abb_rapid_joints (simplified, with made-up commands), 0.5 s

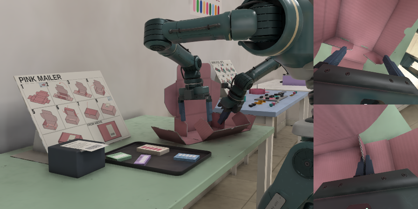R joints 75 36 -111 111 32 -67 96, 461 -123 38, 52 1 -85, 1 -100 -1, 3. L joints 86 31 -107 101 89 -72 -9, 409 101 85, -10 -3 -99, -98 -18 10, 109. Torso joints 416. Base. Camera -504 1108 326, 74 -66 -14, -66 -75 -1
T_ROB_R: MoveAbsJ [74.9,35.8,-111.1,111.3,32.3,-66.5,95.8], v10, fine, tool0;
T_ROB_R: g_MoveTo 2.6;
T_ROB_L: MoveAbsJ [86.2,30.7,-107.4,101.2,89.0,-72.1,-9.4], v10, fine, tool0;
T_ROB_L: g_MoveTo 108.5;
Set_torso [416.2];
Set_base [0.0,0.0,0.0];

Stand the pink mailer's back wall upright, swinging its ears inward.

T_ROB_R: MoveAbsJ [75.0,35.7,-110.9,110.4,34.0,-65.7,94.7], v10, fine, tool0;
T_ROB_R: g_MoveTo 29.3;
T_ROB_L: MoveAbsJ [85.1,30.2,-107.5,99.2,90.3,-72.2,-11.4], v20, fine, tool0;
T_ROB_L: g_MoveTo 110.0;
Set_torso [415.3];
Set_base [0.1,0.0,0.0];
